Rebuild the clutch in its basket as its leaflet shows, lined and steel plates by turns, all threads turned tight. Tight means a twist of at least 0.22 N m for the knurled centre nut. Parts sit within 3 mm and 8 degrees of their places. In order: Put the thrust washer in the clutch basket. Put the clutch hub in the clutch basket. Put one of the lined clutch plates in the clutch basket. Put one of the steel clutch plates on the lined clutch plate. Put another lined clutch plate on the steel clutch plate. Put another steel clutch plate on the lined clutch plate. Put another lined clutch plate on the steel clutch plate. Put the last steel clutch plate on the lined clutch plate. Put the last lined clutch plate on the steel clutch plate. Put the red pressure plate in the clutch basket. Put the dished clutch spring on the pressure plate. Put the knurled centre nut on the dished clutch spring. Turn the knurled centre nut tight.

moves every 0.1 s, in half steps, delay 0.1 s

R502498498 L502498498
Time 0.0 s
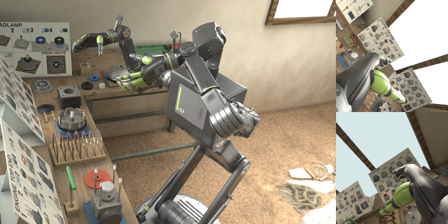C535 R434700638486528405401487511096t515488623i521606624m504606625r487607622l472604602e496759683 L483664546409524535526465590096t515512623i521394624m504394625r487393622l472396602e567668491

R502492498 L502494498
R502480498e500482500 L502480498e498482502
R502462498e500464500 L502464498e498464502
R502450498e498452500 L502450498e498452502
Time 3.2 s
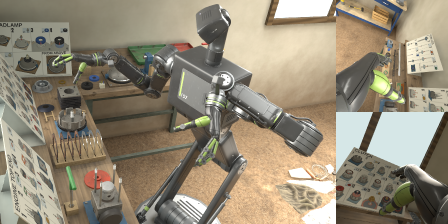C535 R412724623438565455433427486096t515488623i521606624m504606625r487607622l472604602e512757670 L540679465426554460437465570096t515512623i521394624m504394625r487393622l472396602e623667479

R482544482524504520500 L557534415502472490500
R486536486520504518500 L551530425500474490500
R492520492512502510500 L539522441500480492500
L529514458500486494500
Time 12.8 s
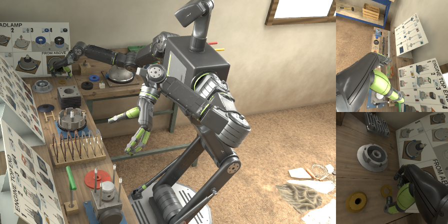C535 R383789716500600500400500510031t515515608i516578608m506543574r490540566l479539560e482744709 L487688482427561470444471578096t515512623i521394624m504394625r487393622l472396602e572674489

R509506501
R509506501
R507506501
R506508500
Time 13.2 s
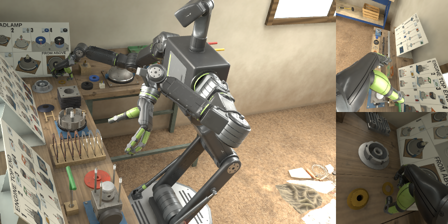C535 R384790716500600500400500510031t515515608i516578608m506543574r490540566l479539560e484745709 L487688482427561470444471578096t515512623i521394624m504394625r487393622l472396602e572674489

R504508500
R504508500
R503506501
R503504501
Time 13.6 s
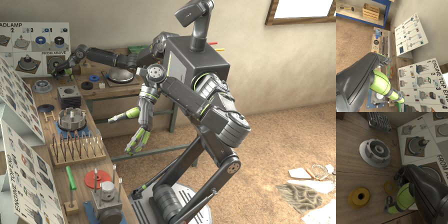C535 R385793716500600500400500510031t515515608i516578608m506543574r490540566l479539560e484746709 L487688482427561470444471578096t515512623i521394624m504394625r487393622l472396602e572674489

R502502499
R502502499
R502502499
R502502499
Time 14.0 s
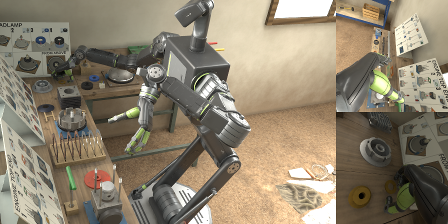C535 R385794716500600500400500510031t515515608i516578608m506543574r490540566l479539560e484746708 L487688482427561470444471578096t515512623i521394624m504394625r487393622l472396602e572674489

R503502501
R503502501
R503502501
R502502499
